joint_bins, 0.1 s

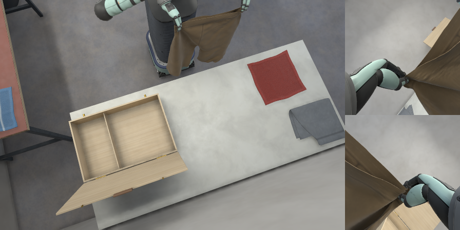R joints 105 69 -46 123 96 -106 101, 484 -125 1285, 50 7 -86, 85 14 51, 0, tips 11 41 100, 20 46 105, 8 52 107. L joints 84 85 -28 124 93 -82 76, 488 205 1286, 55 -16 -82, -79 22 -57, 0, tips 17 -41 102, 19 -47 106, 6 -41 103. Torso joints 234. Base. Camera 1057 -352 2243, -19 7 -98, 32 95 1

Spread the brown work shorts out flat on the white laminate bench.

128 128 128 128 128 128 128 0 128 128 128 128 128 128 128 128 128 128 128 128 128 128 128 128 0 128 128 128 128 128 128 128 128 128 128 128 128 128
